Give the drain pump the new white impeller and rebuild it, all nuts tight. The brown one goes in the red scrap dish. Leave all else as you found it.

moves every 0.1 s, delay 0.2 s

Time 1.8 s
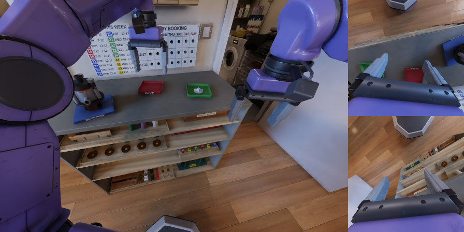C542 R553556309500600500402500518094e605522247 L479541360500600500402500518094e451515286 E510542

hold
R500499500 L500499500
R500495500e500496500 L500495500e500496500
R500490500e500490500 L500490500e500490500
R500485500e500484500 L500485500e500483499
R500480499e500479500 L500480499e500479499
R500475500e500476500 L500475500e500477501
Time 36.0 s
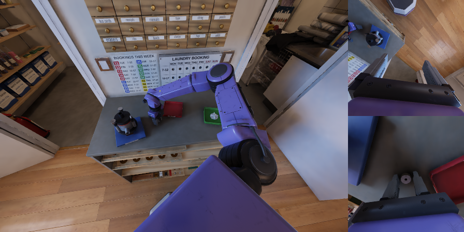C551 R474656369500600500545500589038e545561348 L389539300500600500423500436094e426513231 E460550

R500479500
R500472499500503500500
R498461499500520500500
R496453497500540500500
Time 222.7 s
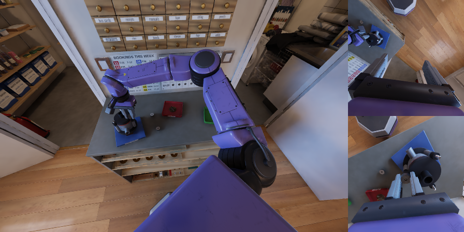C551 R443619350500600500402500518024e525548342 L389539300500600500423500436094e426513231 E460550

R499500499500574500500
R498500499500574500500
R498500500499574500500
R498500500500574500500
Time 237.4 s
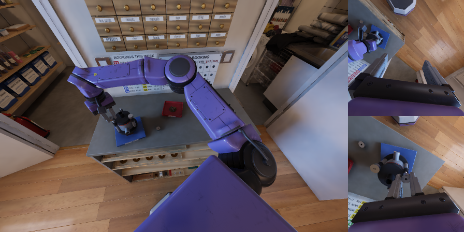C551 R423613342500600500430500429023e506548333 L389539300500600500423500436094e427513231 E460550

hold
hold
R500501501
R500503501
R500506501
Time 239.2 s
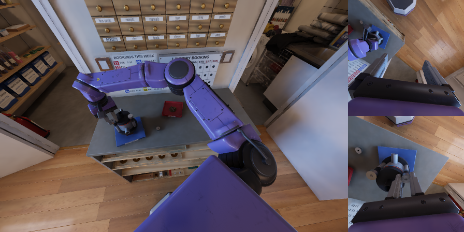C550 R423618342500600500416500445023e505551334 L389538300500600500423500436094e426513231 E460550

R500502501500575500500
R500502501500575500500
R500502501500575500500e500498499
R500502501500575500500
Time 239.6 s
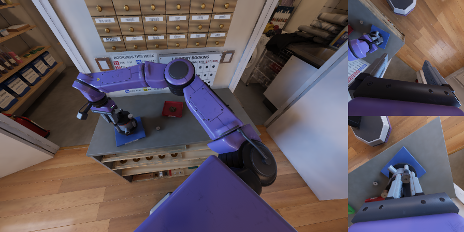C550 R423618342500600500404500529023e505551334 L389538300500600500423500436094e426513231 E460550

R500502501500575500500
R500502501500575500500
R500502501500575500500
R500502501500574500500
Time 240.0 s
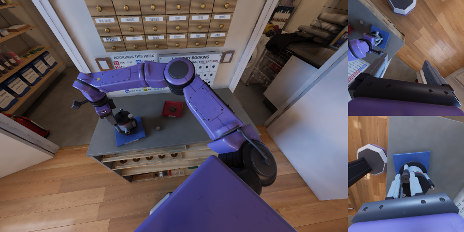C550 R423618342500600500463500593023e505550334 L389538300500600500423500436094e426513231 E460550

R500502501500574500500
R500502501500574500500
R500502501500575500500
R500502501500575500500
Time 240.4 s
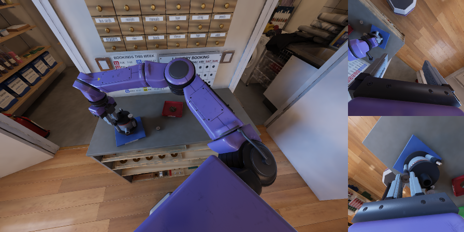C550 R423618342500600500549500587023e505551334 L389538300500600500423500436094e426513231 E460550

R500502501500575500500
R500502501500575500500
R500502501500575500500
R500502501500575500500
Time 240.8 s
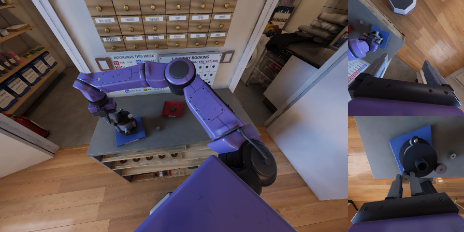C550 R423618342500600500599500517023e506551334 L389538300500600500423500436094e426513231 E460550

R500502501500575500500
R500502501500575500500
R500502501500575500500
R500502501500575500500
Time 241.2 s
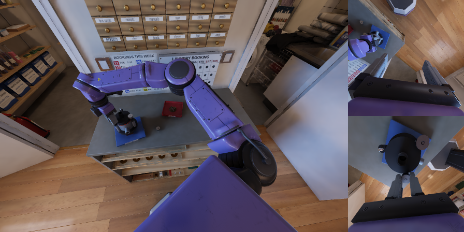C550 R423618342500600500575500434023e506551334 L389538300500600500423500436094e426513231 E460550

R500502501500570500500e500498499
R500502501500550500500
R500502501500522500515
R500502501500483500500
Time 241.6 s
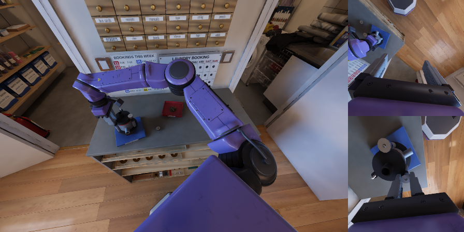C550 R423618342500600500496500400023e505551334 L389538300500600500423500436094e426513231 E460550

R500502501500453500500
R500500500500433500500
R500500499500428500500
R500500499500426500500
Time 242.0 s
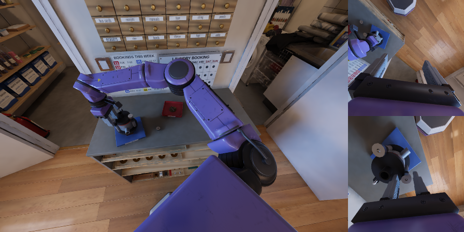C551 R423619342500600500498500400038e506551334 L389539300500600500423500436094e427513231 E460550

R500500500500426500500
R500500500500426500500
R500500500500426500500
R500500500500426500500
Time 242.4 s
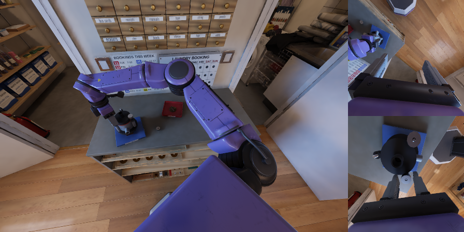C551 R423619342500600500576500435038e505551334 L389539300500600500423500436094e426513231 E460550

R500499500500426500500
R500499500500426500500
R500500500500426500500
R500500500500426500500
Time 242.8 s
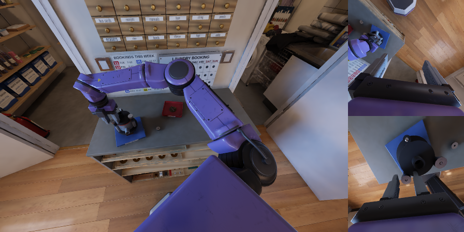C551 R423619342500600500598500518038e505551334 L389539300500600500423500436094e426513231 E460550

R500500500500426500500
R501500500500426500500
R501500500500426500500
R500500500500426500500
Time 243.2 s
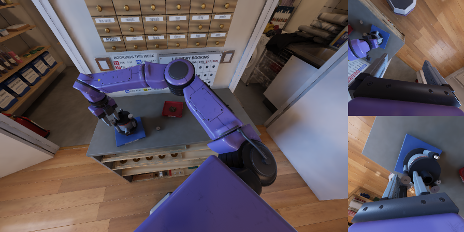C551 R423619342500600500548500588038e505551334 L389539300500600500423500436094e427513231 E460550

R500500500500426500500
R500500500500426500500
R500500499500426500500
R500500500500427500500
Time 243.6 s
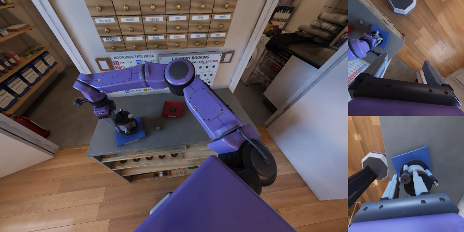C551 R423619342500600500462500592038e505551334 L389539300500600500423500436094e426513231 E460550

R500500500500427500500
R500500500500426500500
R500500500500430500500
R500500500500451500500
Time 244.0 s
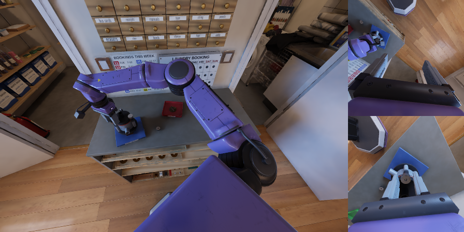C551 R423619342500600501404500529038e506551334 L389539300500600500423500436094e426513231 E460550

R500500500500475500500
hold
hold
hold
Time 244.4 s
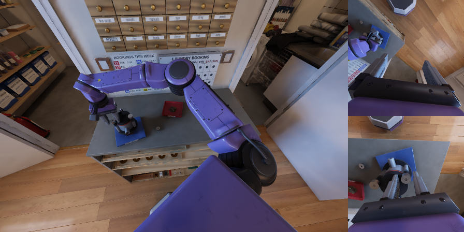C551 R423619342499600500406500465038e506551334 L389539300500600500423500436094e426513231 E460550

R500499500500525499462
R501499500500549500500
R501499500500569500500
R500500499500573500500
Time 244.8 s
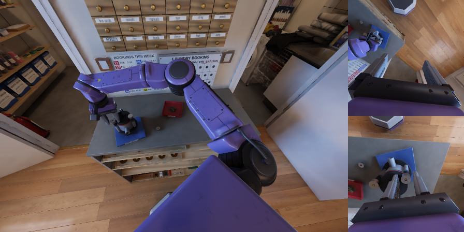C551 R423619342500600500405500469036e506551334 L389539300500600500423500436094e426513231 E460550

R500500499500574500500e499497498
R500500499500574500500
R500500499500574500500
R500500500500574500500
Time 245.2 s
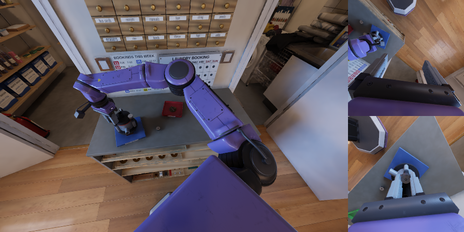C551 R423619342500600500414500550024e505551334 L389539300500600500423500436094e426513231 E460550

R499500500500574500500
R499500500500574500500
R499500500500574500500
R499500500500574500500
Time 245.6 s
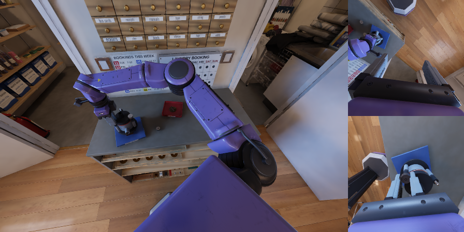C551 R423619342500600500485500599024e505551334 L389539300500600500423500436094e426513231 E460550

R499500501500574500500
R499500501500574500500
R499500501500574500500
R500500501500574500500
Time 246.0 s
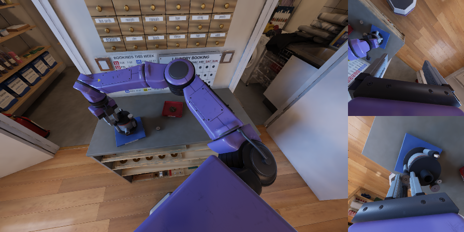C551 R423619342500600500567500574024e505551334 L389539300500600500423500436094e426513231 E460550

R500500501500574500500
R500500501500575500500
R500500501500575500500
R500500501500574500500
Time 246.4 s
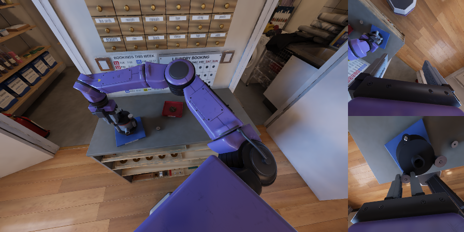C551 R423619342500600500600500494024e506551334 L389539300500600500423500436094e427513231 E460550

R500500501500574500500e500498499
R501500501500574500500
R501500501500574500500
R501500501500570500500
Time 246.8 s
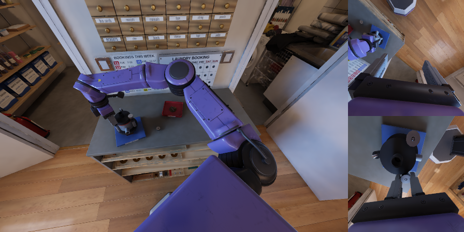C551 R423619342500600500558500419024e506552334 L389539300500600500423500436094e427513231 E460550

R501500500500549500500
R501500500500522500513
R501500500500483500500
R501500500500452500500
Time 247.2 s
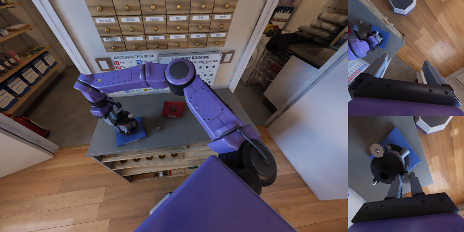C551 R423619342500600500480500402024e506551334 L389539300500600500423500436094e427513231 E460550

R500500500500433500500
R500500500500427500500
R500500500500426500500
R500500500500426500500
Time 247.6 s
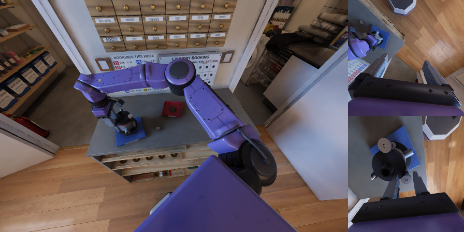C551 R423619342500600500519500402037e506551334 L389539300500600500423500436094e426513231 E460550

R500500500500426500500
R500500499500426500500
R500500499500426500500
R500500500500426500500
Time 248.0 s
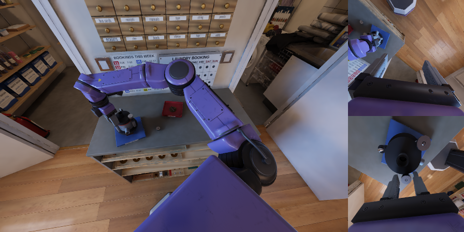C551 R423619342500600499588500453037e506551334 L389539300500600500423500436094e426513231 E460550

R500500500500426500500
R500500500500426500500
R500500500500426500500
R500499500500426501500
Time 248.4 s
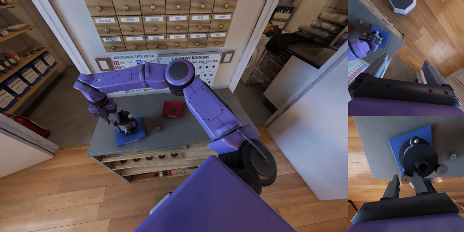C551 R423619342500600500592500539037e505552334 L389539300500600500423500436094e427513231 E460550

R501499500500426501500
R501500500500426500500
R500500500500426500500
R500500500500426500500
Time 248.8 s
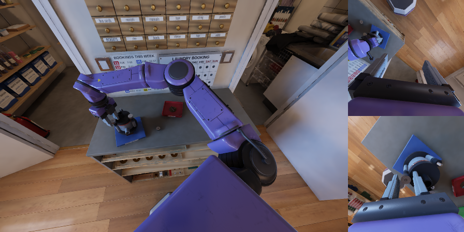C551 R423619342500600500528500596037e506551334 L389539300500600500423500436094e427513231 E460550

R500500500500426500500
R500500500500426500500
R500500500500426500500
R500500500500426500500
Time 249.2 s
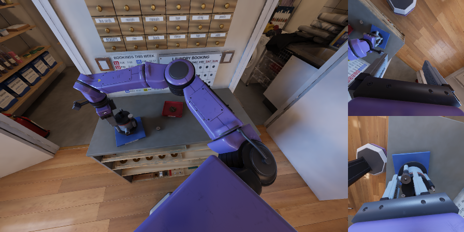C551 R423619342500600500443500582037e506551334 L389539300500600500423500436094e427513231 E460550

R500500500500426500500
R500500500500430500500
R500499500500451500500
R500499500500475500500
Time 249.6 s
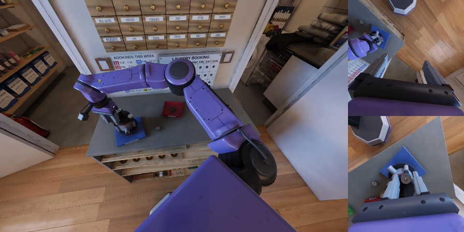C551 R423619342500600501400500507037e506551334 L389539300500600500423500436094e427513231 E460550

hold
R500500500
hold
hold
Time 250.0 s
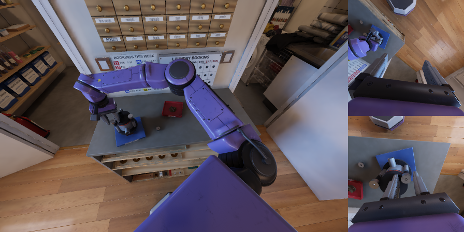C551 R423619342500600500407500464037e506551334 L389539300500600500423500436094e427513231 E460550

hold
hold
hold
R500501500
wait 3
R500499499500525500462
R500499499500549500500
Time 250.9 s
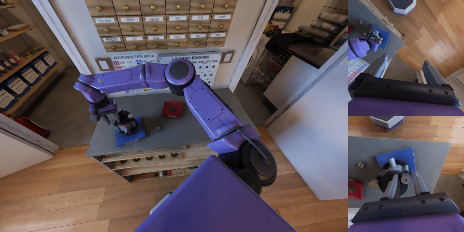C551 R423619342500600500407500464037e506551334 L389539300500600500423500436094e427513231 E460550

R501499499500569500500
R500499499500573500500e499497498
R500499499500574500500
R500499499500574500500
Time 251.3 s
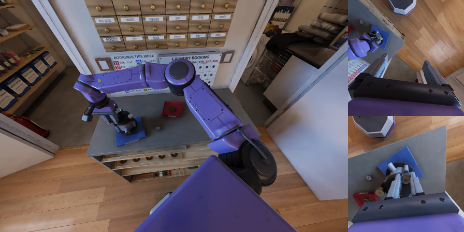C551 R423619342500600501400500508024e506551334 L389539300500600500423500436094e426513231 E460550

R500499499500574500500
R500499500500574500500
R500499500500574500500
R499499500500574500500
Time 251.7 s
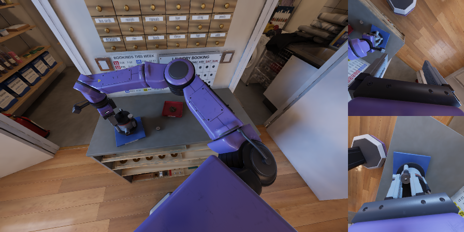C551 R423619342500600500444500583024e505551334 L389539300500600500423500436094e426513231 E460550

R499499500500574500500
R499499500500574500500
R499499501500574500500
R499499501500574500500
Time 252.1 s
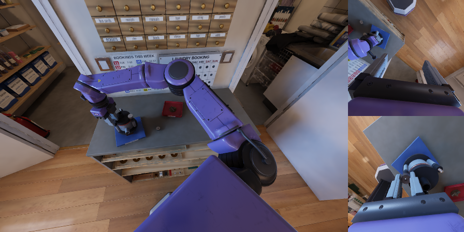C551 R423619342501600500529500596024e505551334 L389539300500600500423500436094e426513231 E460550

R499499501500574500500
R500499501500574500500
R500499501500574500500e501497499
R500499501500575500500
